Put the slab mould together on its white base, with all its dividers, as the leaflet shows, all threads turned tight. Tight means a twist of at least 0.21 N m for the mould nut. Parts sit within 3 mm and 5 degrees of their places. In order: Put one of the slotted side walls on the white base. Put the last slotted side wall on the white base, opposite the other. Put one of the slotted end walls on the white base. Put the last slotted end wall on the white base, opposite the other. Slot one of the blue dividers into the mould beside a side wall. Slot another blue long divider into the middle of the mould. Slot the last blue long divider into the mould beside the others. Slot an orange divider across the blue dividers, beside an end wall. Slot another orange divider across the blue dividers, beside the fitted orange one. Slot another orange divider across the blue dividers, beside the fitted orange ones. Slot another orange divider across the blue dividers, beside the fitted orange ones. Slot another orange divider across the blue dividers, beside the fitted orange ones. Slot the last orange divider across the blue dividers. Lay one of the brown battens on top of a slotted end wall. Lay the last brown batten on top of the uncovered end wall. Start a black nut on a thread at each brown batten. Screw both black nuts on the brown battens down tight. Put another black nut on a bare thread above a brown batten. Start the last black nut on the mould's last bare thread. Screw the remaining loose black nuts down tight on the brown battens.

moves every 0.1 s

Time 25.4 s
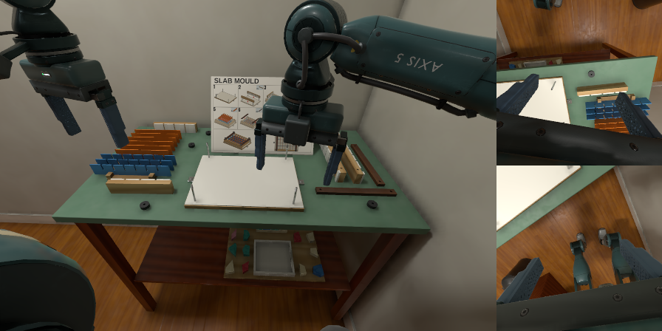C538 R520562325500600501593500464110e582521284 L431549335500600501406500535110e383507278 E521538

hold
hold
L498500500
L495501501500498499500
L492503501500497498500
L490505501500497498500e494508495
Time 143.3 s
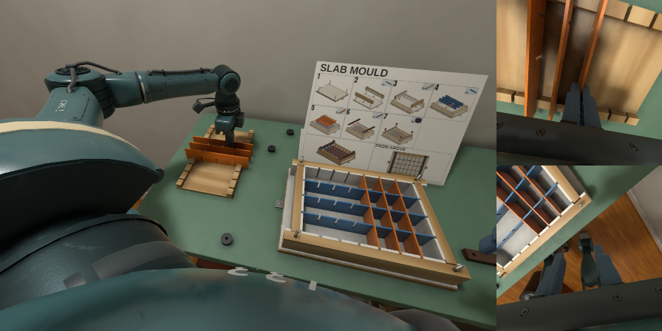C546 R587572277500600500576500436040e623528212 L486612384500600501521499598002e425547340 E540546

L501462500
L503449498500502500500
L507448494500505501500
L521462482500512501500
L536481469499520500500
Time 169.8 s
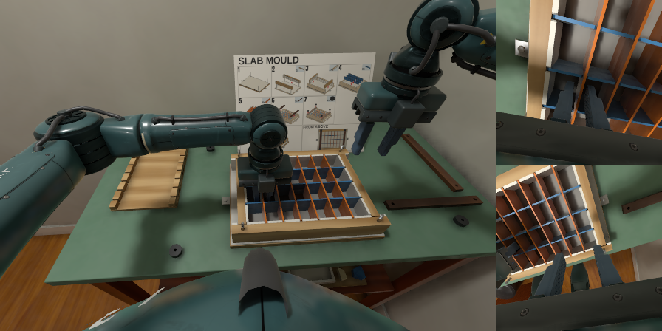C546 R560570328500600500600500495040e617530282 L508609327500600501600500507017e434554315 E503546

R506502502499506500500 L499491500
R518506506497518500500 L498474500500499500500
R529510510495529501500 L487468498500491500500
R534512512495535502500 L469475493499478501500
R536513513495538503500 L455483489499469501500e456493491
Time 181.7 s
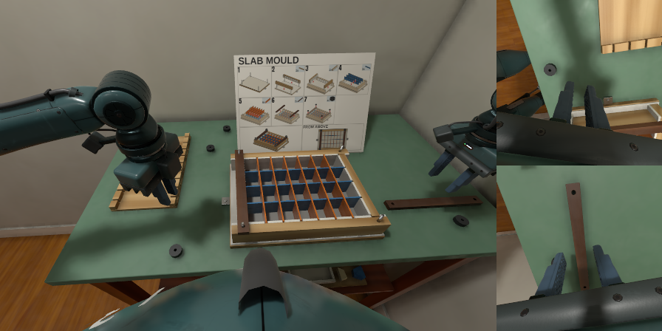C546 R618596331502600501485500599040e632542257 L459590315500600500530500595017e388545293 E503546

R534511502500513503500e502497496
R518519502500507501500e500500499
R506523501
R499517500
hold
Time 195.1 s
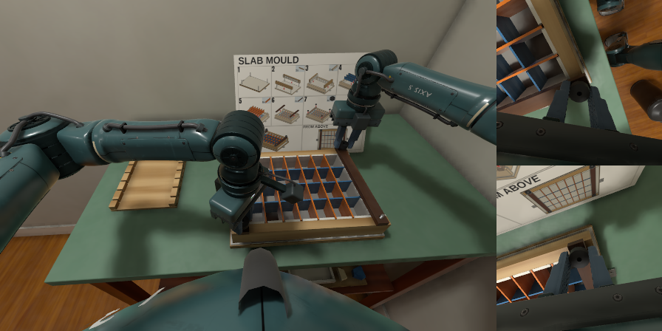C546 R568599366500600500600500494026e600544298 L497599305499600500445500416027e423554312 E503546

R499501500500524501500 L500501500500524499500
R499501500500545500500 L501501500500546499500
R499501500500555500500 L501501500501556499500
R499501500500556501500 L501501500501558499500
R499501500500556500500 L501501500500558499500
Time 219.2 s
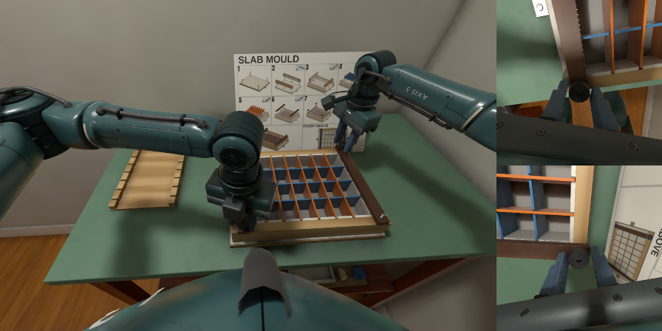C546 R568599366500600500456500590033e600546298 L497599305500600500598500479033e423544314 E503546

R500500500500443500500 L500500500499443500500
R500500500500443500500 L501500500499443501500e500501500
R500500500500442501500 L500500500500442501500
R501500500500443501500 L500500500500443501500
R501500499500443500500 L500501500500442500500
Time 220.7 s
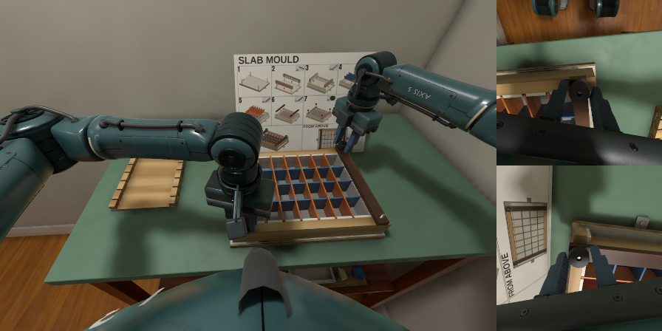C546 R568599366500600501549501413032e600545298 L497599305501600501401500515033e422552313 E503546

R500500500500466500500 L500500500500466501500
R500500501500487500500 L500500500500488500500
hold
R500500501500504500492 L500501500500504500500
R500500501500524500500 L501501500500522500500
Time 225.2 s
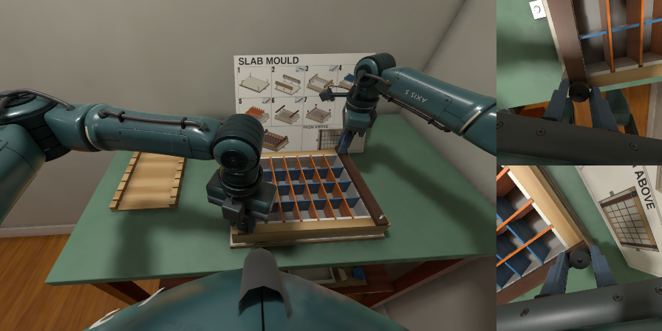C546 R568600366500600500529501596036e600548298 L497600305500600500593500464036e423545313 E503546

hold
R500500501
hold
R500492501 L502492497
R498480502 L506476490
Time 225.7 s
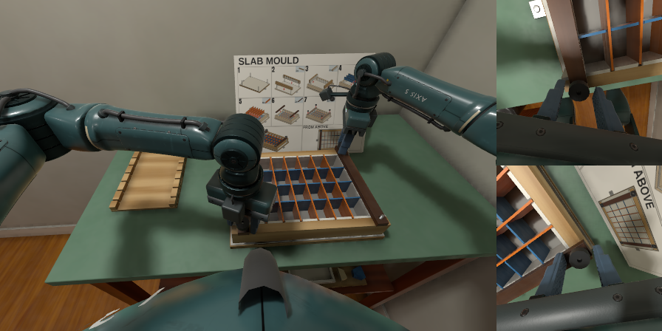C546 R568599366500600499529501596040e599547298 L497599305500600499593500464041e423545313 E503546

R494469506501500500504 L511471482500500500504
R489465512 L515480476
R487468515 L513491479e519492504
R488476514 L506498489
R492485510500500499500
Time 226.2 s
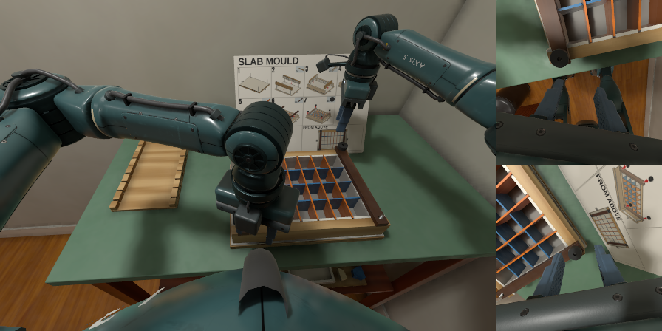C546 R563583372499600500529500596044e591539303 L503590295500600500593500464045e431540316 E503546

hold
hold
hold
R500500500
B500500499
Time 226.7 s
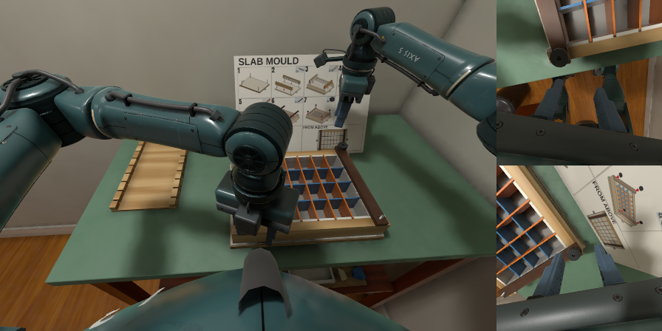C546 R562582373500600500529500596044e589538304 L503591295500600500593500464045e431540316 E503546

B501496493
B503489481
B505482468
B507475456
R501501500 B508471448
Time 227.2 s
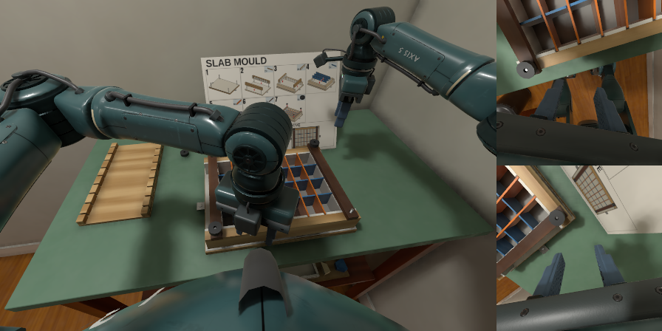C546 R562582373500600500529500596044e586538305 L503591295500600499593500464045e428540314 E503546

B508468443
B508467442
B507468444
B507471449
B506476457
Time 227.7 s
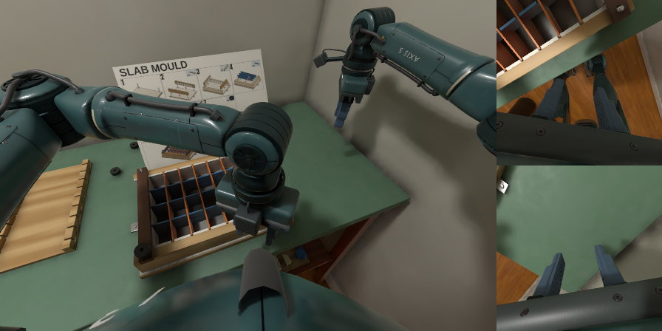C546 R562582373500600500529500596044e586538305 L503591295499600499593500464045e428540314 E503546

B505483469
B503490482
hold
hold
hold
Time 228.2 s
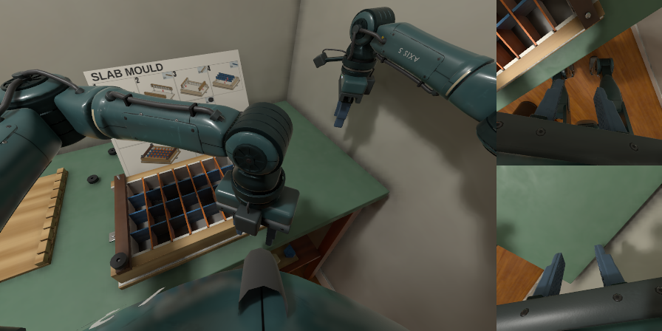C546 R562582373500600500529500596044e590538304 L503591295500600500593500464045e431540316 E503546

hold
hold
R500500500 L490489502501490500500
L479479505501480500500
L470484507501471500500
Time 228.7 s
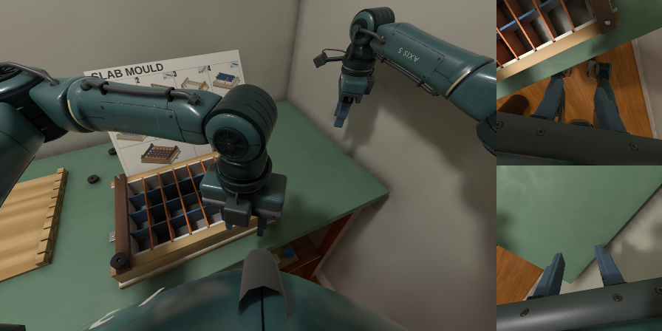C546 R562582373500600500529500596044e589538304 L497585297500600501599500483045e426537315 E503546

L464494508502464500500
L461499509502461501500
L460500509502460501500
L460500509502460502500
L460500509502461502500e463494478
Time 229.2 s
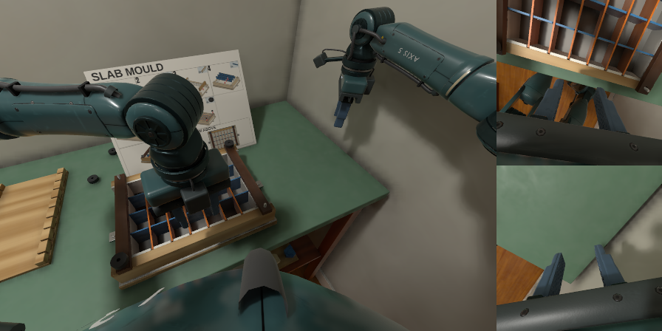C546 R562582373500600500529500596044e589538304 L476584301497600504584500554045e405536306 E503546

L460501508502461502500
L460500508502461502500
L460500508501461503500
L459500508501460503500
L460500508501460503500
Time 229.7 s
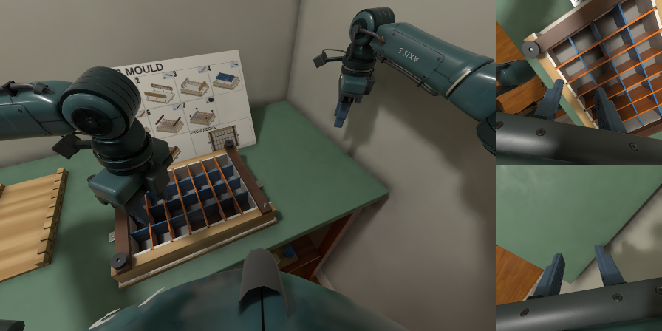C546 R562582373500600500529500596044e589538304 L454584305491600502525500597045e387536292 E503546

L460500507500461503500
L460500507500461503500
L460500507500461503500
L460500507499461503500
L460500507499460503500e485500473
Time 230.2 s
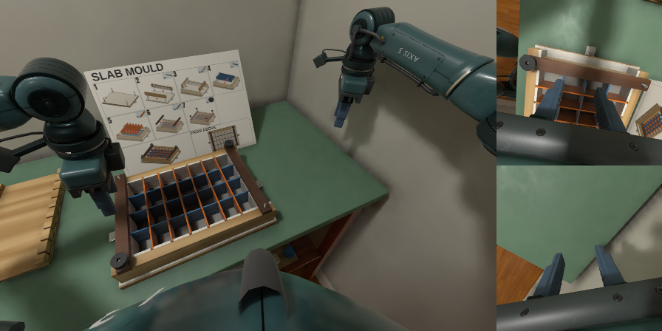C546 R562582373500600500529500596044e589538304 L432585309488599493453501588045e375537276 E503546

L461500507499461502500e489498475
L462500507499461502500
L463500507499461502500
L463499508498461502500
L466500509498462502500
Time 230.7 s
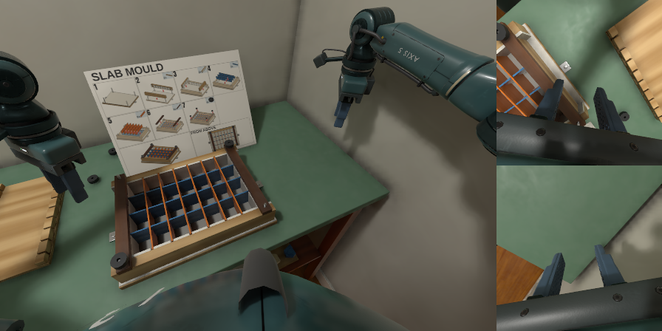C546 R562582373500600500529500596044e589538304 L412584313494598483406500534045e370537264 E503546

L469500512498461501500
L473500515498461501500
L476500518498461501500
L480500521498461500500
L483500523498461500500
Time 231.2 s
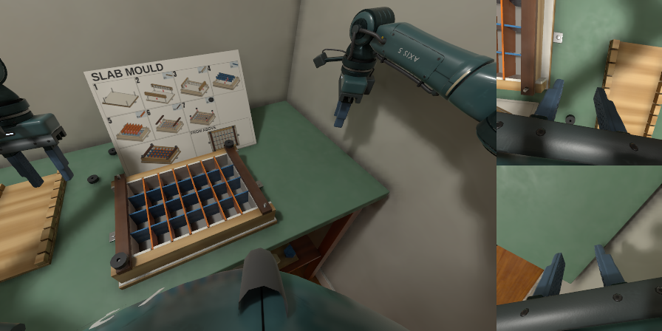C546 R562582373500600500529500596044e589538304 L398584323509597479408500461045e369538263 E503546

L487501525498461500500
L490500527499461499500e505497511
L492500530499461499500e506496513
L494500532499461499500e506497514
L495501535500461499500
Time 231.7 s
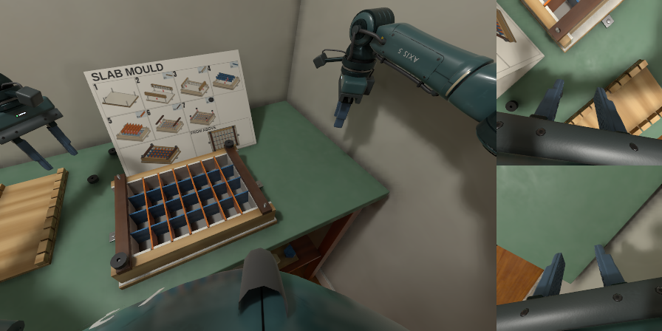C546 R562582373500600500529500596044e589538304 L393584338524596489459500409045e372537270 E503546

L497500536500461499500
L497500536500461498500
L497500536501460498500
L496501536501460499500
L496501537501460499500
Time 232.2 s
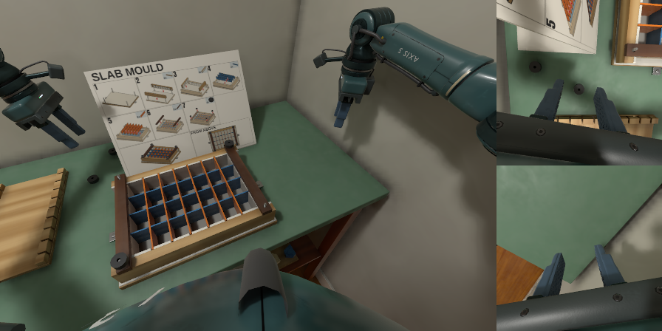C546 R562582373500600500529500596044e589538304 L391584358528595509531500405045e376538278 E503546

L496500537501461498500e509497513
L495500537502461498500e509496514
L494501536502461499500
L494504534502462499500
L495512529502467500500
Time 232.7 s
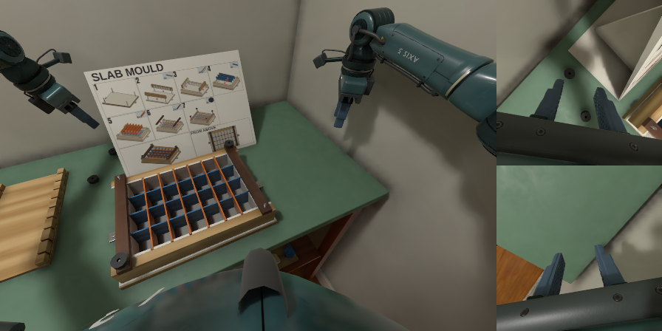C546 R562582373500600500529500596044e589538304 L388585378518594529586500449045e382537286 E503546

L496522522502475500500
L497529512501486500500
L498532504
L500532500
L501529499
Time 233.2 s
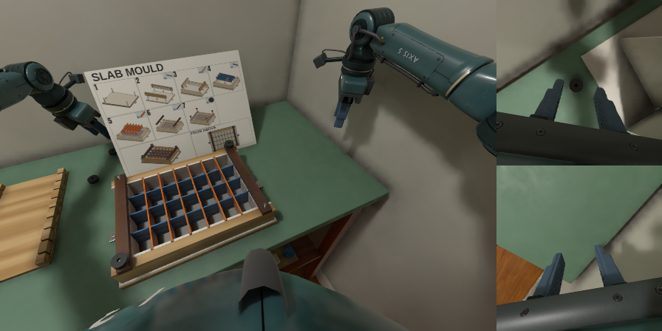C546 R562582373500600500529500596044e589538304 L387601382512594532594500465045e385543290 E503546

L500517500e501503500
L500506500
hold
L500500499500499500500
hold
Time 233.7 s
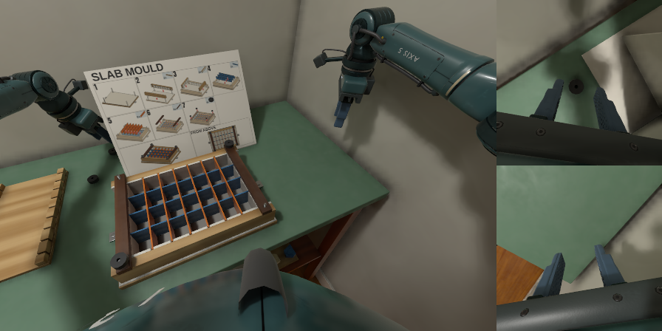C546 R562582373500600500529500596044e589538304 L387604382512594533594500466045e385544290 E503546

L500500500500500500500
L500502500
L500515500
L499529500
L499532500
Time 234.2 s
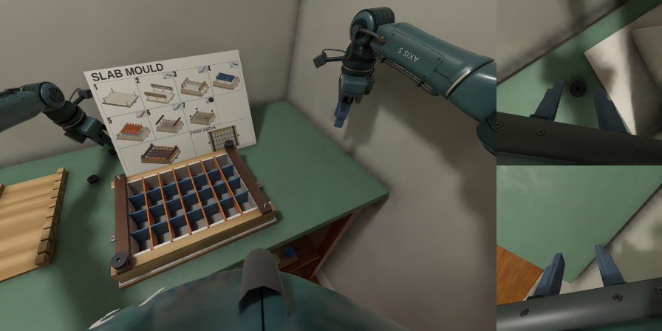C546 R562582373500600500529500596044e589538304 L387612382512594533594500465045e386547290 E503546

L500526500
L500515500
hold
hold
L500500500500500500460
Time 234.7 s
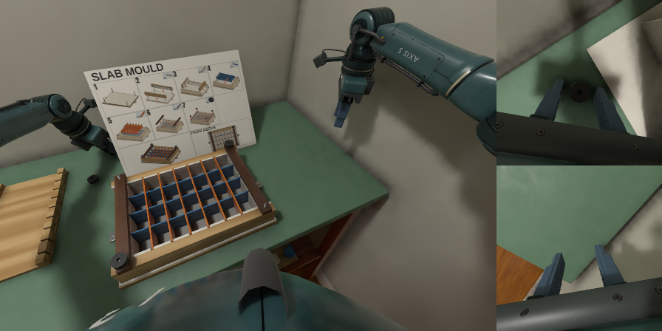C546 R562582373500600500529500596044e589538304 L387618382512594533594500465045e387550291 E503546

L500500500500500500460
L500500500500500500460
hold
hold
hold
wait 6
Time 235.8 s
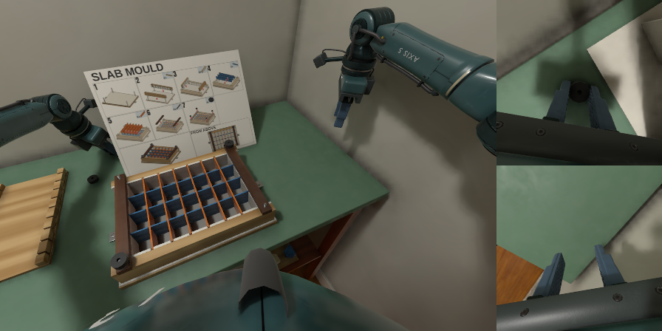C546 R562582373500600500529500596044e589538304 L387618382512594533594500465027e387550291 E503546

L500480500
L499459500
L499444499
L501444494e490475491
L501460475500501500500
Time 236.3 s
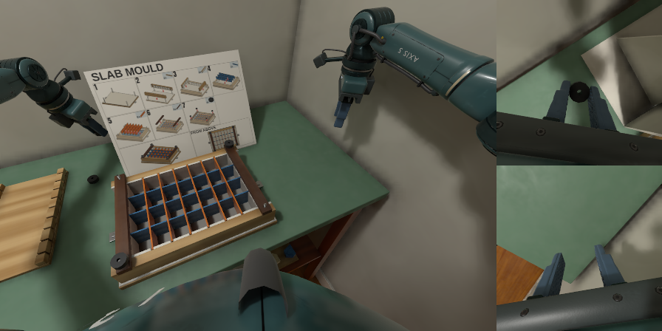C546 R562582373500600500529500596044e589538304 L387595380512594533594500465027e383541288 E503546

L504480455500503500500
L521493451500509500500
L542498459499516499500
L556501468499520499500
L561502474499522500500
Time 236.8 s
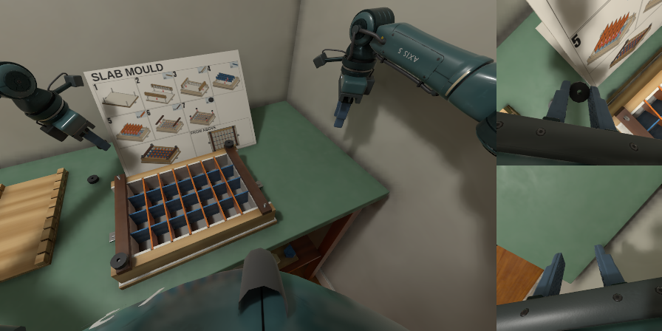C546 R562582373500600500529500596044e589538304 L406592358519594529583501444027e372539270 E503546

L562501476499523500500
L563501476499523499500
L563501476499523499500
L561500476500522500500
L562500476500522500500
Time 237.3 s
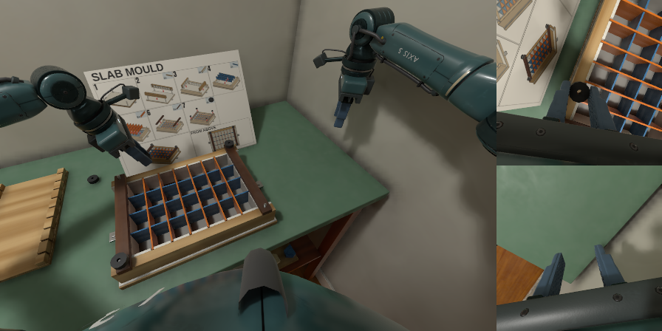C546 R562582373500600500529500596044e589538304 L439592345528594518552501415027e375540276 E503546

L561500476499522499500
L560500476499522499500
L561500476500522499500
L561500476500523500500
L560500476500522500500
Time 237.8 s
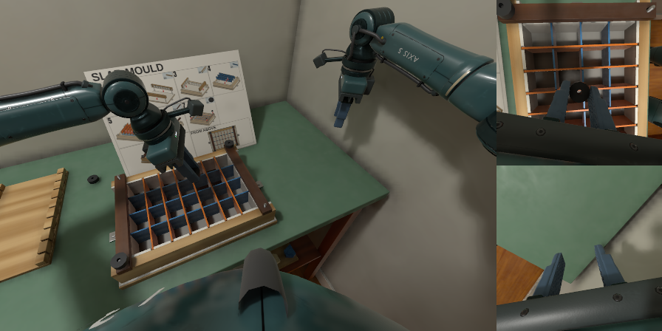C546 R562582373500600500529500596044e589538304 L472592332533594504512500401027e387542292 E503546

L559500476500522499500
L559500476500522499500
L559499476500522500500
L557500477500521500500e549479529
L547505482500517499500e541481521
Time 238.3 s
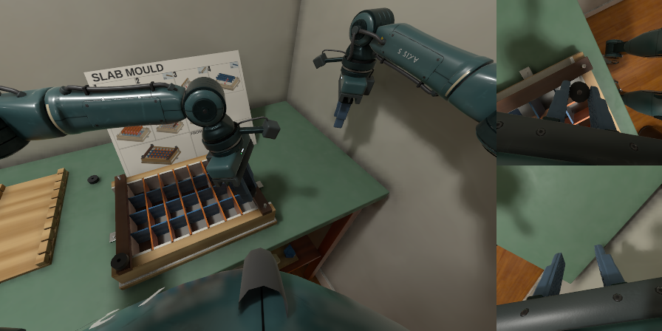C546 R562582373500600500529500596044e589539304 L503593320532594491472500404027e410541309 E503546

L531509488500511499500e529496512
L516509493500506499500e517504506
Le505501502
L500500500500500500500
hold
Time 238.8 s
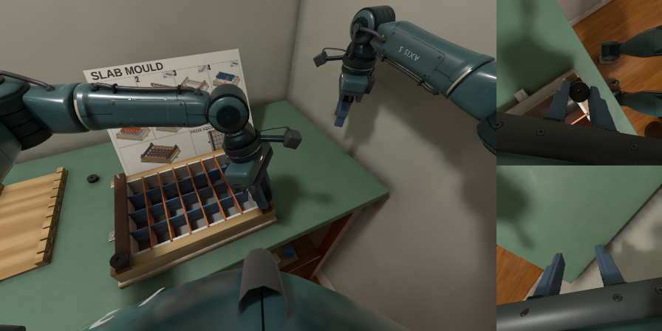C546 R562581373500600500529500596044e589538304 L510594317532594488465500406027e418539312 E503546

hold
L500502501
L500503501
L500505500
L500506500
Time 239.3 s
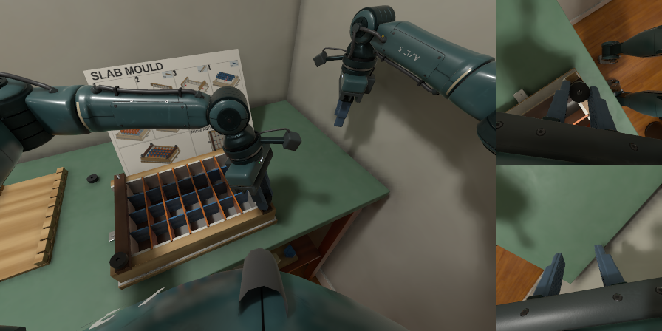C546 R562581373500600500529500596044e589538304 L510596317531594488465500406027e418540312 E503546

L500506500
L500505500
L500504500
hold
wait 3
L500501500
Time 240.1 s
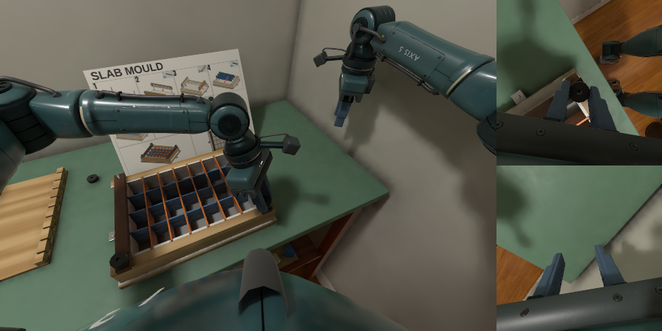C546 R562581373500600500529500596044e589538304 L510598317532594488465500406027e419541312 E503546

hold
hold
hold
L500500500500500500513
hold
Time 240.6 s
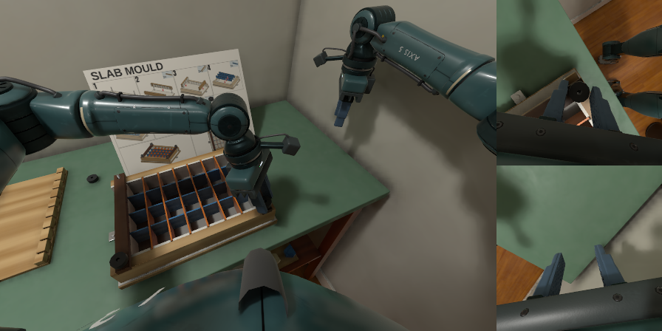C546 R562581373500600500529500596044e589538304 L510598317532594489465500406037e419541312 E503546

hold
hold
L494492502500499500500
L485477505500498501500
L469475509501497503504
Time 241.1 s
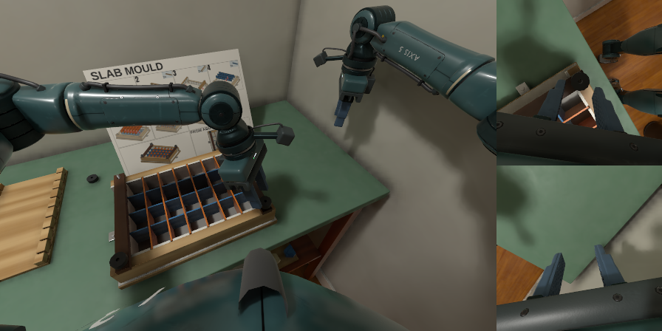C546 R562581373500600500529500596044e589538304 L505592319531595490467500406040e416539311 E503546

L451487514501496504500
L438498518501495505500
L435502518501494505500e456497473
L437502518502494505500e460495471
L436503518502495506500e465496471
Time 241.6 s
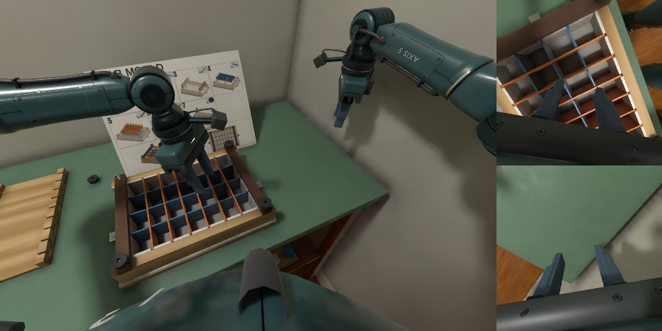C546 R562582373500600500529500596044e589538304 L472591328524597495477501403044e394536299 E503546

L435502518501495506500
L436501518501494506500
L436503517501494506500
L437502518500494505500
L437502518500494505500
